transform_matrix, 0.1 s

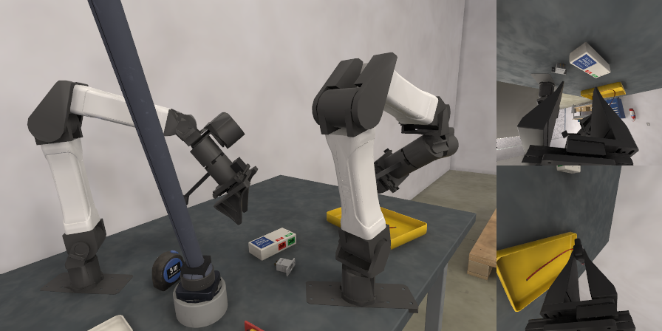R 269 -338 941, 59 54 -60, 27 57 78, 14. L 183 -50 916, 8 -57 -82, 98 -10 16, 50. Camera -453 -197 1195, 96 18 -24, 16 -98 -8
right matrix: -0.762 0.274 0.586 0.269 0.621 0.566 0.542 -0.338 -0.183 0.777 -0.602 0.941; gripper: 0.014
left matrix: 0.168 0.983 0.075 0.183 0.815 -0.095 -0.572 -0.050 -0.555 0.157 -0.817 0.916; gripper: 0.050

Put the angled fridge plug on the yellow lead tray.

right matrix: -0.825 0.182 0.535 0.269 0.514 0.636 0.576 -0.348 -0.236 0.750 -0.618 0.928; gripper: 0.004
left matrix: 0.165 0.983 0.078 0.184 0.814 -0.091 -0.573 -0.049 -0.557 0.158 -0.816 0.916
